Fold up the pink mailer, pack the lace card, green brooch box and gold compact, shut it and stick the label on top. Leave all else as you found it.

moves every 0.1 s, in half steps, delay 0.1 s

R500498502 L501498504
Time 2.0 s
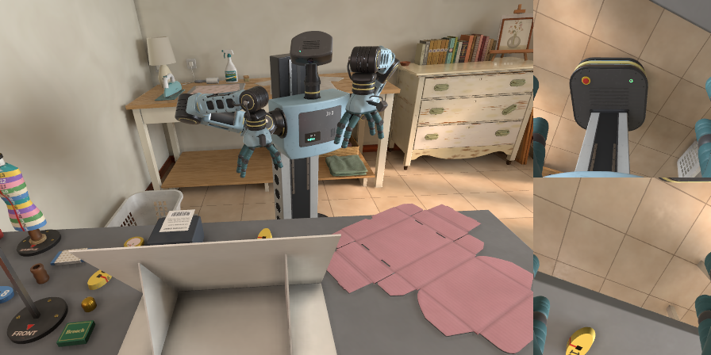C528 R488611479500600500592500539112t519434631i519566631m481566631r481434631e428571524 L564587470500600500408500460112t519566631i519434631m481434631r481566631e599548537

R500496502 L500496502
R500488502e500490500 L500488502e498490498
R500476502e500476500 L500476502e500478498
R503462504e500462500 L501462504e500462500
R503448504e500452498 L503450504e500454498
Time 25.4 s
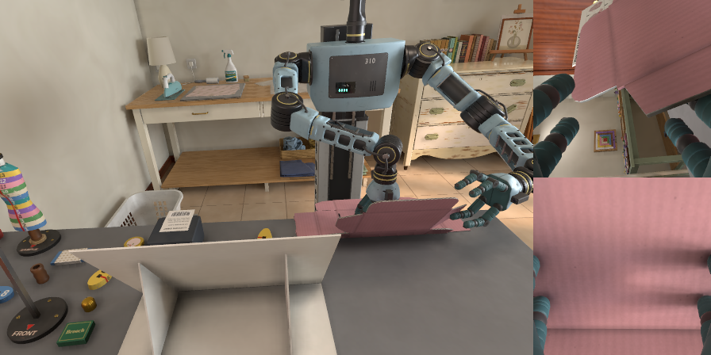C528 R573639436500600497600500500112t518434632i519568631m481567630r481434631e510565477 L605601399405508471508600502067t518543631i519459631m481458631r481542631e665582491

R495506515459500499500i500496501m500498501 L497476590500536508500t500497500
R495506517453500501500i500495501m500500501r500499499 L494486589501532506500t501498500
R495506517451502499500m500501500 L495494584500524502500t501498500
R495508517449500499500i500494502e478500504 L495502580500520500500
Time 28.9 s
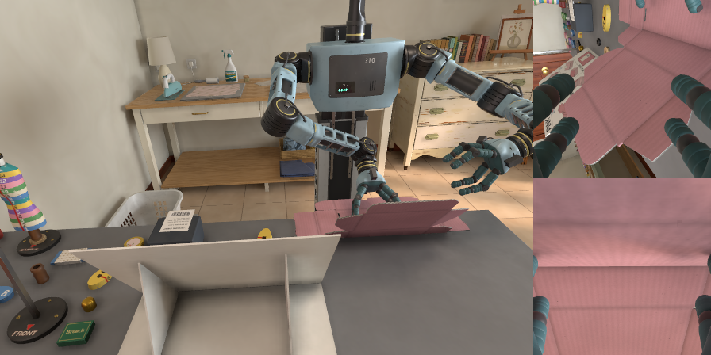C528 R573635441500555417600500500112t519433631i519567631m481566631r481434631e505570479 L612596421410544497544590501066t518542631i519459631m481458631r481542631e680573497

R491496526t501513500i500484501m500488500r500512500 L483512509501500484500
R485474552t500513501i500486501m500488500e489490498 L467526518501502463500
R480466577502502500500t500513501i500487501m500489500r500511500e487488498 L450538528500504447500
R477466594t500512500i500489500m500489500r500510500 L441542533498504437500
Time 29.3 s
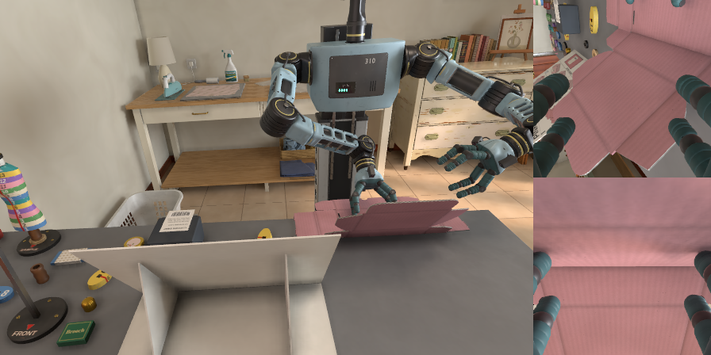C528 R572633446500556417600500500093t519446631i519555632m481554631r481445631e504570479 L608600423418557499557582502074t518545631i519455632m481455631r481545631e680571496

R475480606502502500500t500511500i500490500m500489500r500511500 L439544534500504435500
R474494613t500510500i500490500m500489500r500511500 L439546532500502433500
R474502613502502500500t500511500i500490500m500489500r500510500 L438552528500502433500
R472508613504502499500t500511500i500490500m500489500r500511500e507534513 L433560525498502433500
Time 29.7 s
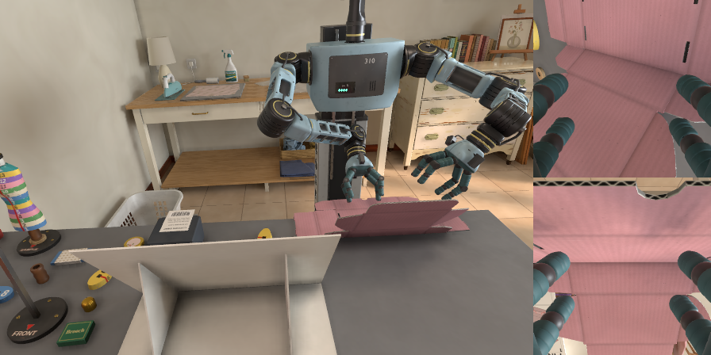C528 R568631461499557418600500499072t519457632i519546632m481544631r481456632e503571480 L600607427440580500580560501075t518546631i519454631m481455631r481545631e677568491

R473514607t500511500i500489500m500489500r500511500 L428568520498502433500
R475526596504500499500t500512500i500489500m500488500r500511500 L424576516498502433500
R479546575504500499500t500512499i500489499m500488499r500512499 L423582512498500437500e372494445
R483566550506500499500t500513499i500488499m500488499r500513499 L425586510497500442500e361496455
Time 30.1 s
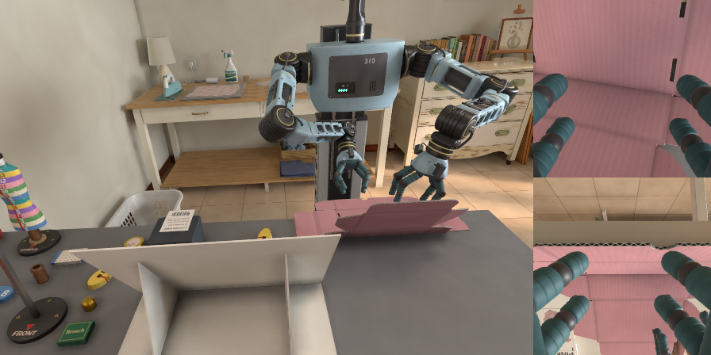C528 R564634477499558419600500499046t519471632i519534632m481531632r481467632e504577482 L589619430472596501596528499075t518546631i519454631m481455631r481545631e664566482

R488582523t500513500i500487500m500487500r500513500 L438586507497500452500
R493586497506500499500t500505500i500488500m500488500r500512500e489536527 L454582505497500464500
R502572467t500505500i500488500m500495500r500507500e483526519 L474578505498500478500
R511548437504500501500i500494500m500495500r500506500 L487572505
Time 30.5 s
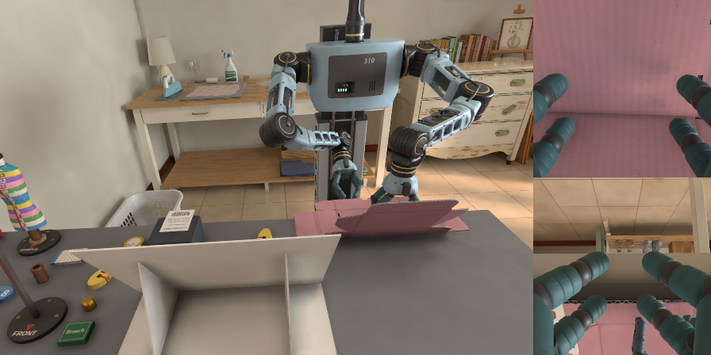C528 R562647480499560420600500499021t519483631i519520631m481518631r481481631e504583486 L580632431498600501600502499075t518546631i519454631m481455631r481545631e644566476

R513524439i500497499m500497499r500503499 L496554503
Rt500511496i500484493m500482493r500518493
Rt500503499i500495498m500495498r500505498 Lm500499500
Rt500508497i500486495m500488495r500513495 Li500499500
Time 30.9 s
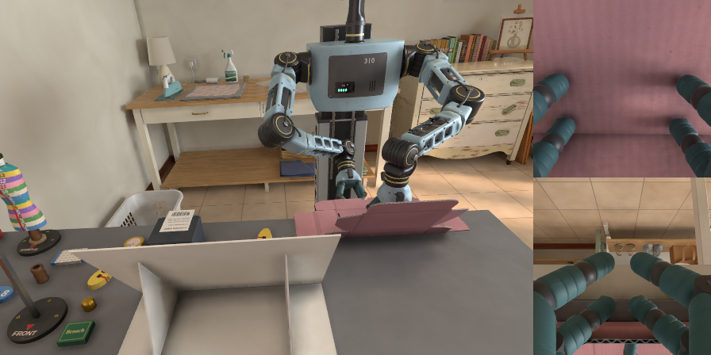C528 R564651472499561421600501499004t519490629i519510629m481509629r481491629e503584486 L579638431500600500600500499074t518545631i519455631m481455631r481545631e639569476

Rt500495502i500506503m500507503r500493503 Lm500499500
Rr500491504
Rr500489504 Lm500498500
R500498498r500492503
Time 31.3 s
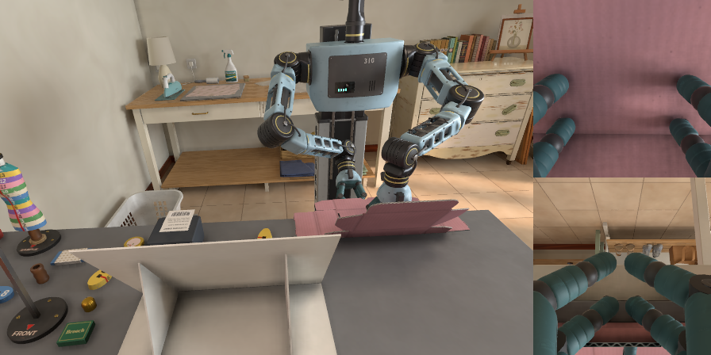C528 R564651472499561421600500499008t519487631i519512630m481512630r481486631e502583486 L579638431500600500600500499074t518546631i519455631m481455631r481546631e638569476

R500480502r500495502
R501456506r500497501 Lm500498500r500501500
R500436502502500500500 Li500498500
R500426492506500499500r500500499 Lm500497500
